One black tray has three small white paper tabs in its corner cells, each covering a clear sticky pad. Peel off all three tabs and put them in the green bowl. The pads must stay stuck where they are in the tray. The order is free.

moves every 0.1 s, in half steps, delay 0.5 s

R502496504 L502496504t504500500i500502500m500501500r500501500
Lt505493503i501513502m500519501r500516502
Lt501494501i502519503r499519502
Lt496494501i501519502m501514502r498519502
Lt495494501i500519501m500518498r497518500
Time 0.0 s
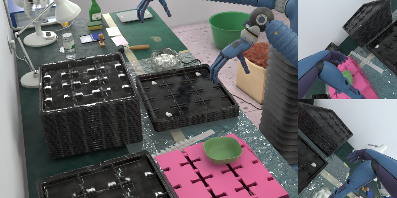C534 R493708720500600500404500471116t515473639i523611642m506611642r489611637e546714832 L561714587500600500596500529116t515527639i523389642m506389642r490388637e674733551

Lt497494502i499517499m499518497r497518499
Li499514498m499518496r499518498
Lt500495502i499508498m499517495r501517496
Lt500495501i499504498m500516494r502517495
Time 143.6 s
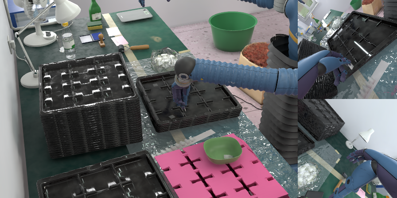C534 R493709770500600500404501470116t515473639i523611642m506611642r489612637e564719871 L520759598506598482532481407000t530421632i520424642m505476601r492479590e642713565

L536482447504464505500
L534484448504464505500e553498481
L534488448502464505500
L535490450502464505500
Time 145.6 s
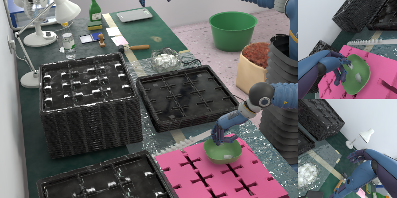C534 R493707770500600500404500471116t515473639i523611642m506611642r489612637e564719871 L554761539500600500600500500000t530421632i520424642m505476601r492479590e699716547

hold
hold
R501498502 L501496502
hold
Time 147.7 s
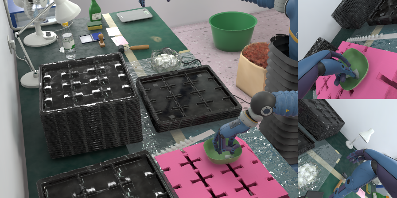C534 R493708770500600500404500471116t515473639i523611642m506611642r489612637e564719871 L555765538500600499600500501004t520469644i520424642m505476600r492479590e700717547

hold
Lt500501500
hold
hold
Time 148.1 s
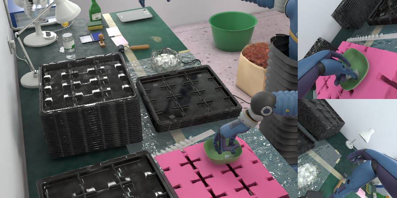C534 R493708770500600500404500471116t515473639i523611642m506611642r489612637e564719871 L555765538500600499600500501006t520471644i520424642m505476600r492479590e700717547

hold
hold
hold
hold
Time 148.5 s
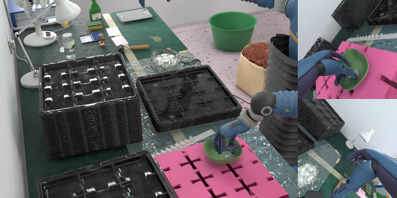C534 R493708770500600500404500471116t515473639i523611642m506611642r489612637e564719871 L555765538500600499600500501007t520472644i520424642m505476600r492479590e700717547

hold
hold
hold
hold
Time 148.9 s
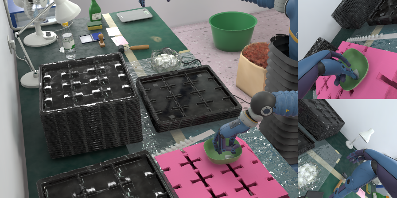C534 R493708770500600500404500471116t515473639i523611642m506611642r489612637e564719871 L555765538500600499600500501007t520472644i520424642m505476600r492479590e700717547

hold
hold
hold
hold
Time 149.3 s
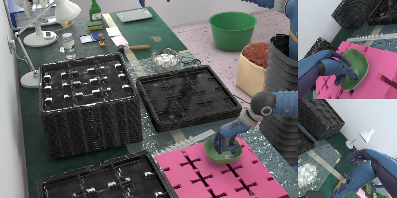C534 R493708770500600500404500471116t515473639i523611642m506611642r489612637e564719871 L555765538500600499600500501007t520472644i520424642m505476600r492479590e700717547

L502476504
L502456504
L499436503
L501432502
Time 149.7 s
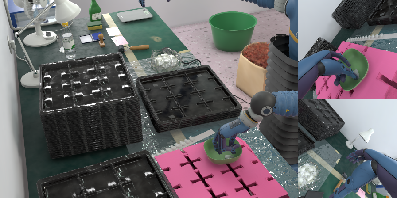C534 R493708770500600500404500471116t515473639i523611642m506611642r489612637e564719871 L555765538500600499600500501007t520472644i520424642m505476600r492479590e700717547

L501454502
hold
hold
hold
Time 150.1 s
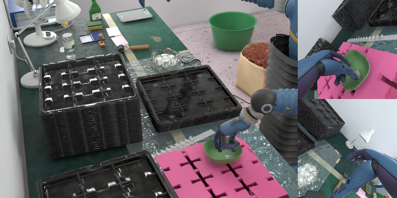C534 R493708770500600500404500471116t515473639i523611642m506611642r489612637e564719871 L555760538500600500600500501007t520472644i520424642m505476600r492479590e700716547

L505470507t495508500i503513500m500484526r499487526e494488501
L512444512t495511500i503509500m501467537r498457546e496484500
L524426524500500500500t495514500i502503500m501456536r497452542e508484503
L534432533t498513500i500493500m501472515r498470518e515492500
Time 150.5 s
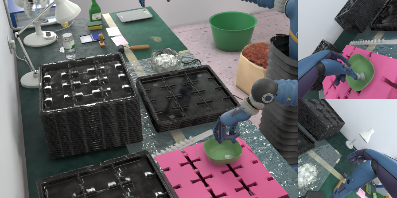C534 R493708770500600500404500471116t515473639i523611642m506611642r489612637e564719871 L554753538500600500600500501007t520472644i520424642m505476600r492479590e699715547

L545434541t499512499i500490500m501478505r501483504e529492500
L549444546t500511499i500490500m500485501r501485501
L547458543t500511498i500489500m500484501r501484502
L539468539t500511498i500489500m500487501r500485500
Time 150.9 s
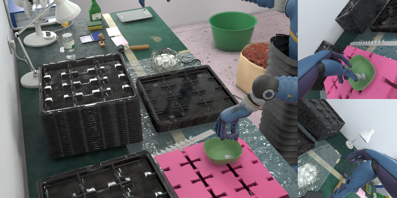C534 R493708770500600500404500471116t515473639i523611642m506611642r489612637e564719871 L556746539500600499600500501022t516480644i523434642m505454632r489454627e701713547

L531476530t500511498i500489500m500489500r500488500
L523482523t500511501i500489500m500489500r500488500
L513490514t500511499i500489500m500489500r500489500
Lt500510499i500489500m500489500r500489500
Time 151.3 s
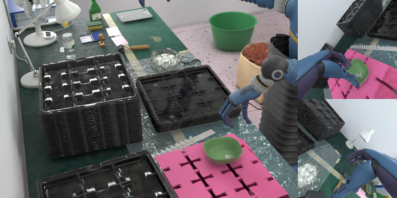C534 R493708770500600500404500471116t515473639i523611642m506611642r489612637e564719871 L565734548500600499600501501058t515495644i523422642m506423642r490423637e708712547

Lt500512498i500490500m500489500r500489500
Lt501511498i500490500m500489500r500489500
Lt501511497i500491500m500490500r500490500
hold
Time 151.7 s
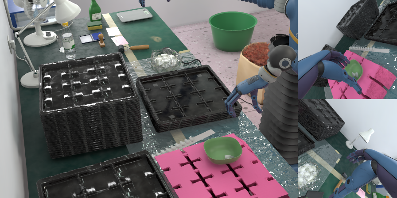C534 R493708770500600500404500471116t515473639i523611642m506611642r489612637e564719870 L571731553500600499600500501086t515508643i523407642m506408642r490407638e712712547

hold
hold
hold
L502494504
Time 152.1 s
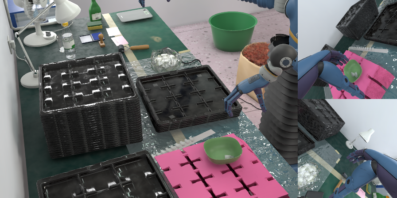C534 R493708770500600500404500470116t515473639i523611642m506611642r489612637e564719870 L571731553500600500600500501114t515522641i523394643m506393642r490393638e712712547

hold
hold
hold
hold
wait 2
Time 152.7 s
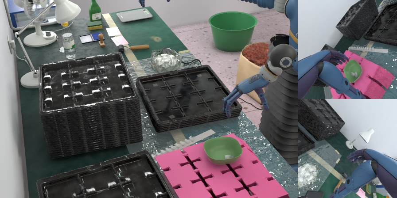C534 R493708770500600500404500471116t515473639i523611642m506611642r489612637e564719871 L571730553500600500600500501116t515527639i523390643m506389642r490388638e712712547

hold
hold
hold
hold
